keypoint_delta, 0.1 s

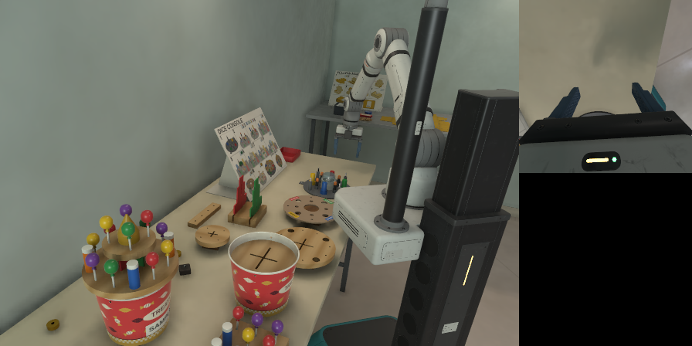R 415 549 1575, 0 100 0, 94 0 -34, 88. Base. Camera 642, 1 39 92, 100 -4 0

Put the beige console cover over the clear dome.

R500499500500500499500501499 B459496528
